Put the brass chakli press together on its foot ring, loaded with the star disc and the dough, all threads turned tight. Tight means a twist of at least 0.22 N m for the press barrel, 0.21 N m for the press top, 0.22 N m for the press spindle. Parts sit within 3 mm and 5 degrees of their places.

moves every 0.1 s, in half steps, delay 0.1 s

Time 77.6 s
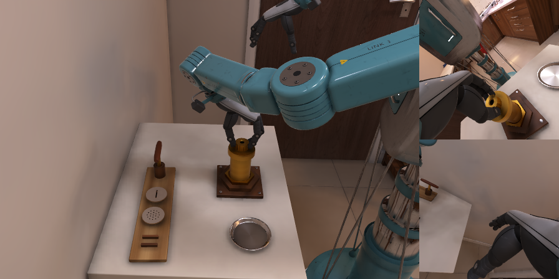C535 R544588494500600500410500543096t515487623i521606624m504606625e610553541 L520627431501600502400501510024t516473624i524434625m506434625e538566381

L500500500499570502500t500501500i500499500m500499500
Li500499500
L500500500500498500500t500501500i500499500m500499500
L498500499498452499500t500501500i500498500m500498500e498500478
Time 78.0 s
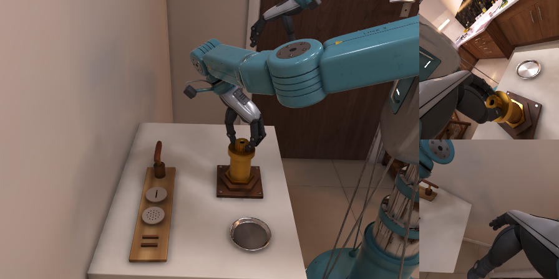C535 R544588494500600500410500543096t515487623i521606624m504606625e610553541 L520627431501600501412500548028t516476625i524432626m506433625e537561390

L500502500498410499500t500503500i500496500m500496500
L501502498499388502500t500504500i499496500m500495500
L501500498500384500500
L501498498502382501500t499501500i500499500m500499500
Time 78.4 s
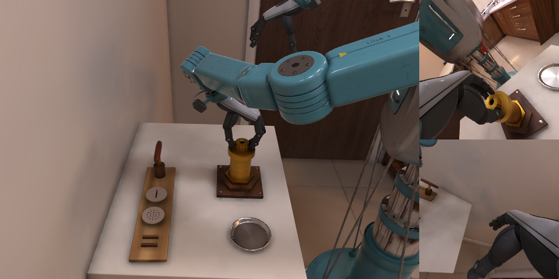C535 R544588494500600500410500543096t515487623i521606624m504606625e610553541 L520627431500600500401500487035t516479625i524428626m506428625e536563381

L500500500502380501500
L500500500502380501500
L500500500503382499500t500499500e534496395
L500498500503390499500
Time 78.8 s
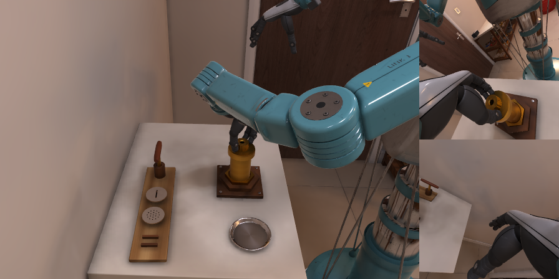C535 R544588494500600500410500543096t515487623i521606624m504606625e610553541 L520627431499600500444499417036t515479625i524428626m506428625e541567358

L502498501502400501500
L504500502502408501500e531504450
L503500503503408499500e541538467
L501500503503408499500e555572488
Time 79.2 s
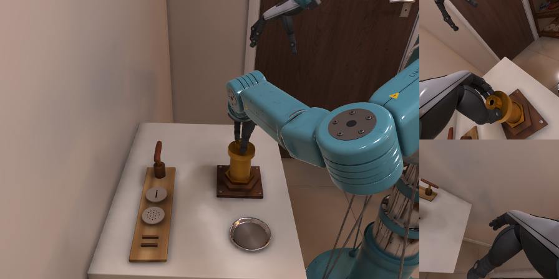C535 R544588494500600500410500543096t515487623i521606624m504606625e610553541 L520627431499600500512500401035t515478625i524428626m506428625e547565343

L500500500500400500500e563592510
L498500499499388502500
L498500499499382502500
L497498501499380502500
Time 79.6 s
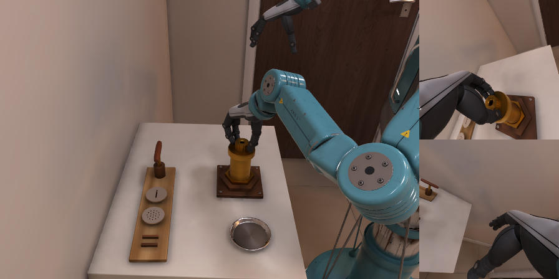C535 R544588494500600500410500543096t515487623i521606624m504606625e610553541 L520627431499600500576500434035t515478625i524428626m506428625e559582344

L497500501499380502500
L500500500500380500500t500499500i500502500m500501500
L502500501498398499500t500494500i500506500m500505500
L504500502498426499500i500506500m500505500
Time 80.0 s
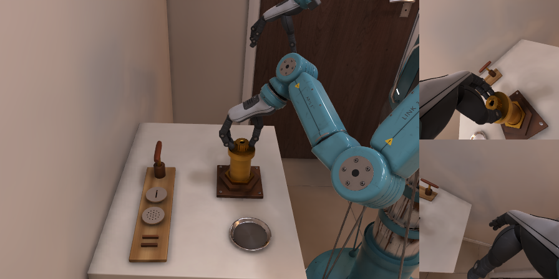C535 R544588494500600500410500543096t515487623i521606624m504606625e610553541 L519626431500600501599500513034t515478625i524429626m506429625e565596363

L502500501496456500500t500497500i500507500m500505500
Lt501500500i500506500m500505500
L499500502t502491498i499504499m500503499
Lt503478494i498509497m500507497
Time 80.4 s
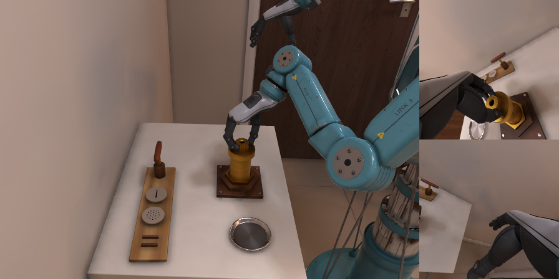C535 R544588494500600500410500543096t515487623i521606624m504606625e610553541 L520626431499600499592501539027t514477625i525435626m506434626e567599375

Lt505467489i497513495m499512495
Lt505467488i498515495m499513494
Li498517494m499514494
L500500500500516500500t506465486i497519493m500516493
L499500502500542500500t506466486e490490451
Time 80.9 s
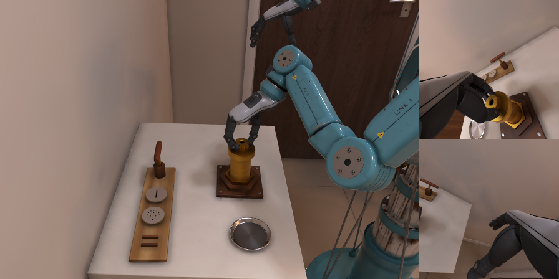C535 R544588494500600500410500543096t515487623i521606624m504606625e610553541 L520627431500600499592501539023t513473624i525434626m506434625e567599375

L497500501501572498500t506467487i497518494m500514494
L497500501501594498500t506468487i498517494
L500500500502606501500t505469488m499513494
L500502500502610501500t504470489i497516495m499512495e474438399
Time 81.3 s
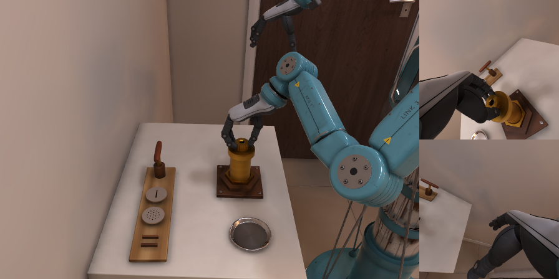C535 R544588494500600500410500543096t515487623i521606624m504606625e610553541 L520627431500600498600500494023t514473624i524434626m506435625e564595361

L499502502501610498500t504471489
L499500502501610498500t504471490i497515495
L499500502503606499500
L500500500503602499500
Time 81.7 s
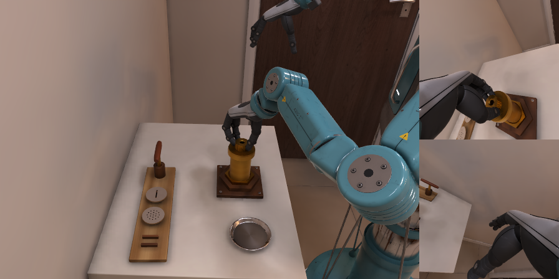C535 R544588494500600500410500543096t515487623i521606624m504606625e610554541 L520627431499600499567500425023t514473624i523434626m505435625e558581344

L502502501501600498500e453442505
L500502500500602500500e449450525
L500500500500604500500
L500500500500606500500t502470489i498517494
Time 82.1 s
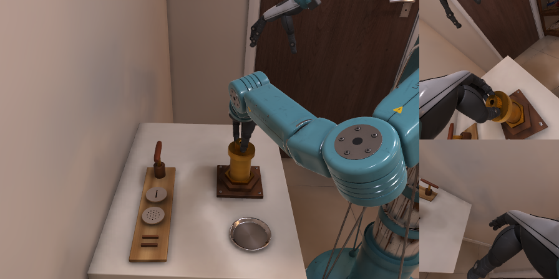C535 R544588494500600500410500543096t515487623i521606624m504606625e610553541 L520627431499600500500500400023t515473624i523434626m505435625e549570344

L502500501501608498500
L502500501501610498500
L502500501500604500500
L502500501500590500500
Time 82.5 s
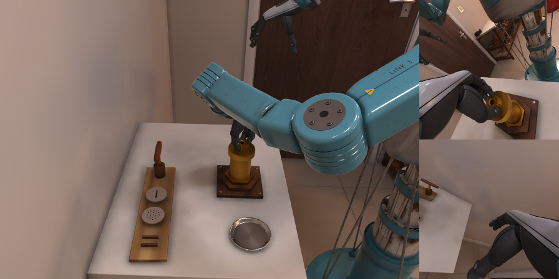C535 R544588494500600500410500543096t515487623i521606624m504606625e609554541 L520627431500600501431501428023t515473624i523433626m505435625e542569360

L502500501500572500500t501470488i498518494m501512495
L500500500500554500500
L500500500499542502500
L500500500499540502500e493486534
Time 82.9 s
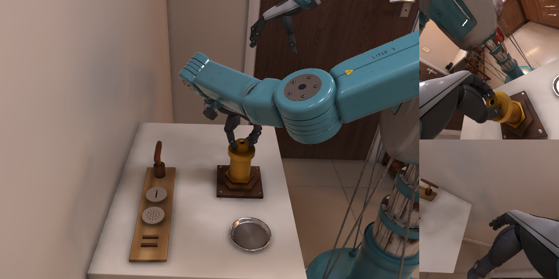C535 R544588494500600500410500543096t515487623i521606624m504606625e609554541 L520627431501600501404501473023t515473624i524434626m506435625e538568375

L501500498499540502500
L501500498500538500500t500470489
L501500498500534500500
L501500498500526500500t498471489
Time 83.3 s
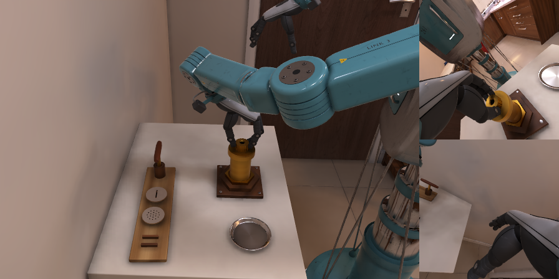C535 R544589494500600500410500543096t515487623i521606624m504606625e609554541 L520627431501600501400501501023t517473624i523433626m506435625e537565382

L501498498497518501500
L499498497497514501500t496471489i498517495m500510496
L499500497500514500500
L499500497500514500500
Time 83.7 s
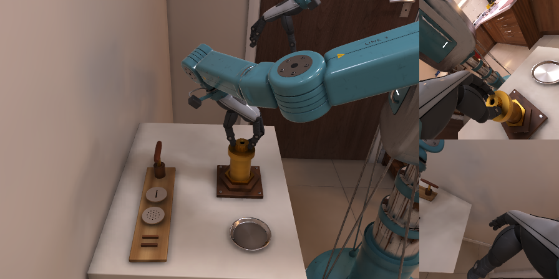C535 R544588494500600500410500543096t515487623i521606624m504606625e609554541 L520627431501600501401501515023t518473624i523433626m506436625e537565385

L500500496500514500500t494472490
L500500496499514502500
L500500496499514502500
L499500497499514502500
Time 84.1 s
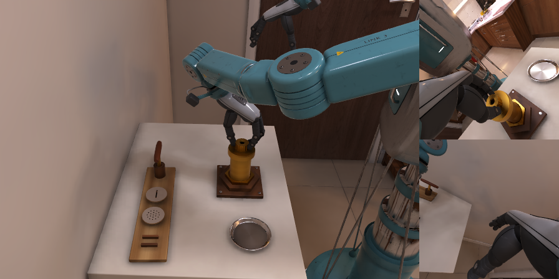C535 R544588494500600500410500543096t515487623i521606624m504606625e609554541 L520627431501600501403501524023t518473624i523433626m506436625e537564387

L500500500500498500500t493473490
L501500498500494500500
hold
hold
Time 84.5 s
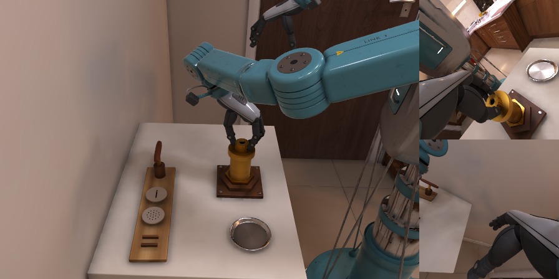C535 R544588494500600500410500543096t515487623i521606624m504606625e609554541 L520627431501600501403501525023t516473624i523433626m506436625e537564387

hold
L500500500500498500500t497477493i499515496m500508497
L500500500500496500500t497490498i500506499m500503499
L500500500500494500500t500501500i500499500m500499500
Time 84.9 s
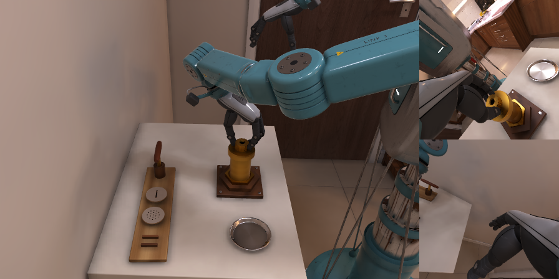C535 R544588494500600500410500543096t515487623i521606624m504606625e609554541 L520627431501600501403501523023t516473625i524433626m506436625e537565387

L501500498500494500500
L501500498500494500500t500501500i499498500m500498500
L500498500500492500500t500501500i499498500m500498500
L500492500500480500500t500504500i500496500m500495500
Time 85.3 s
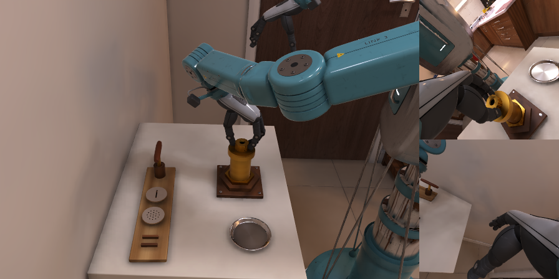C535 R544588494500600500410500543096t515487623i521606624m504606625e609554541 L520627431501600501402501518028t516476625i523431626m506434625e537565386

L500484500500464500500t500508499i500493499m500491500
L498476499502444501500i501495499m501493500
L494470500500430500500t499498500i501502500m501500500
L480470501500422500500t500487499i500508499m500507499
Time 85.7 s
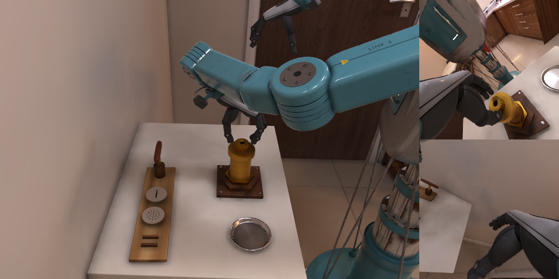C535 R544588494500600500410500543096t515487623i521606624m504606625e610554541 L520623431500600501401500488042t516482624i523425625m506426625e537565379

L466472504500420500500t500497500i500501500m500502500e502492442
L454480503500418500500t500497500i500503500m500503500
L443486503500418500500t501491498i500506499m500505499
L441494502503420499500t500500501i500502500m500502500
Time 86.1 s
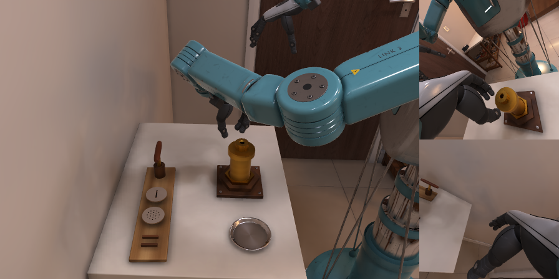C535 R544589494500600500410500543096t515487623i521606624m504606625e609554541 L512618432499600501424500435030t515475624i524430625m506430625e538565368

L439500501502420501500t500495499i500503499m500503499
L441504502500420500500t499504501i500498501m500498501
L440504504500420500500
L440508504500420500500e507498477
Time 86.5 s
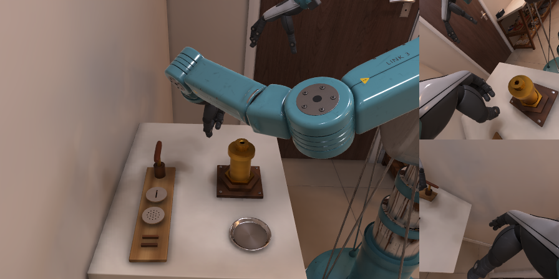C535 R544588494500600500410500543096t515487623i521606624m504606625e609554541 L499618433500600501472500404024t515472624i524433625m506433625e539565361

L440510504499420502500e505496483
L440512504499420502500t500501500e505498489
L440514504501420503500
L442516504502420501500
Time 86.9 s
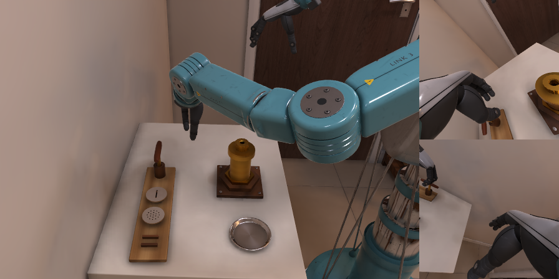C535 R544588494500600500410500543096t515487623i521606624m504606625e609554541 L487620433499600500529500404027t515474624i524432626m506432625e540565358

L444518505500420500500
L445518503499420502500
L447520502499418502500
L454522503497418501500
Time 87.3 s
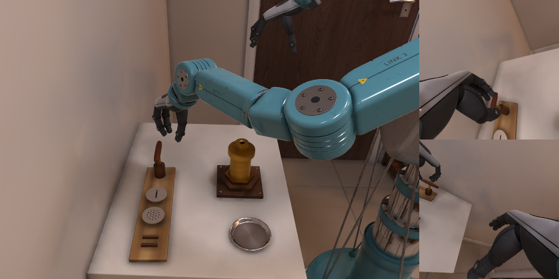C535 R544588494500600500410500543096t515487623i521606624m504606625e609554541 L475623434499600500576501435027t515474624i524432626m506432625e540567362

L462520504497420501500
L471518503497428501500
L478518500499440502500
L487516499499456502500
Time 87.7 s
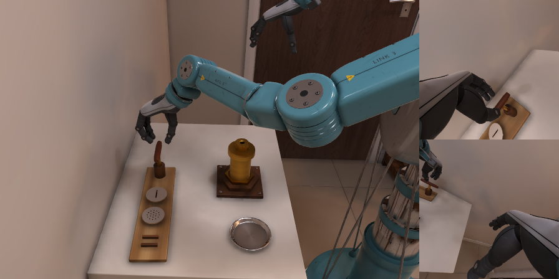C535 R544588494500600500410500543096t515487623i521606624m504606625e609554541 L467627435500600500599500484027t515474624i524432626m506432625e540570374

L496512500497472501500
L499506502
hold
L500500500500500500500
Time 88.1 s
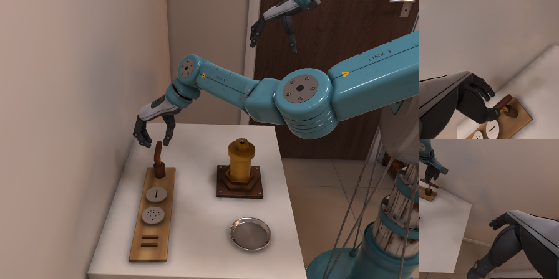C535 R544588494500600500410500543096t515487623i521606624m504606625e609554541 L466629435499600499600501501027t515474624i524432626m506432625e540571381

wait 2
L500508500500502500500
L500516500
L500526500500502500500
L500528500t500497500i500504500m500503500
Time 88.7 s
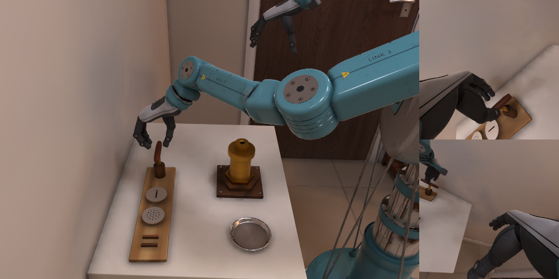C535 R544588494500600500410500543096t515487623i521606624m504606625e609554541 L466631435499600499600501500027t515474624i524432626m506432625e540572382

L500526500t500495500i500506500m500505500
L500518500i500506500m500505500
L500510500t500496500i500506500m500505500
L500506500t500496500i500506500m500505500
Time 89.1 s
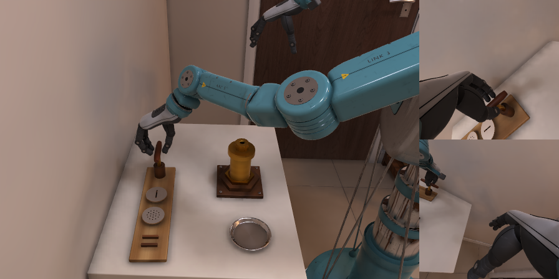C535 R544588494500600500410500543096t515487623i521606624m504606625e609554541 L466636435499600499600501500019t515471624i524437626m506436625e541573383

Lt500496500i500507500m500505500
L500502500t500501500i500502499m500505500
Lt500498500i500503499m500501500
Lt501488497i499506498m500504498
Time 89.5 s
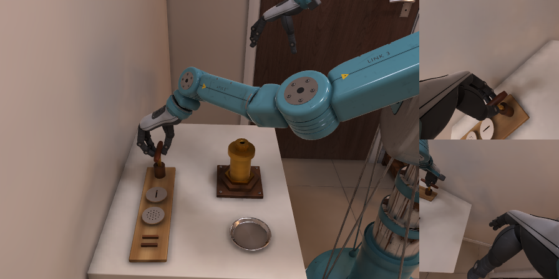C535 R544588494500600500410500543096t515487623i521606624m504606625e609554541 L466636435499600499600501500013t515469625i524442626m506441626e542573384

Lt502477492i498510496m500507495
Lt503473489i497513495m499511494
hold
L500488500i497515495m499512495
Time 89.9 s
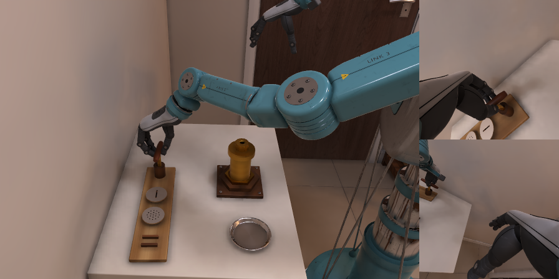C535 R544588494500600500410500543096t515487623i521606624m504606625e609554541 L466637435499600499600501500009t515467624i524442626m507441625e542573384

L500466500e491484485
L506442500500494500500i497515494
L520424499500484500500
L540420497500476500500
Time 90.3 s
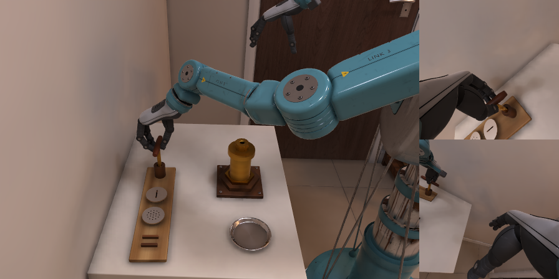C535 R544588494500600500410500543096t515487623i521606624m504606625e610553541 L466631435499600499600501501009t515467624i524443626m507441625e540571381

L564428496501474498500
L582438495499474497500
L588444495498472499500
L591448494498472499500e501502487
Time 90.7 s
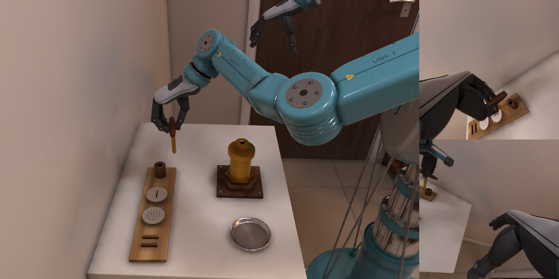C535 R544588494500600500410500543096t515487623i521606624m504606625e610554541 L478615434499600499598501518009t515467624i523443626m507442625e540570375

L593450495499472497500e500502494
L587454494499476497500e501502503
L576462499501478498500e492486503
L568468502501482498500e468432493
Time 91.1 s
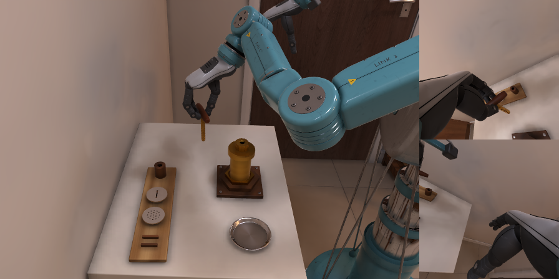C535 R544588494500600500410500543096t515487623i521606624m504606625e609554541 L497605432499600499593501536009t515467624i523443626m507442625e540571373

L569472500499480497500e453386494
L577472492499476497500e457368504
L574480489499474497500e472394515
L555494492498480499500e486436518
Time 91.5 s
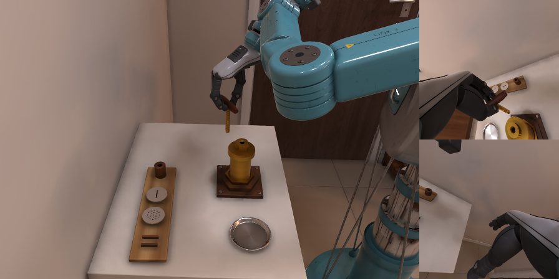C535 R544588494500600500410500543096t515487623i521606624m504606625e609554541 L512599432499600499587501549009t515467624i523443626m507442625e533553372

L532504496499486497500e494472515
hold
hold
hold
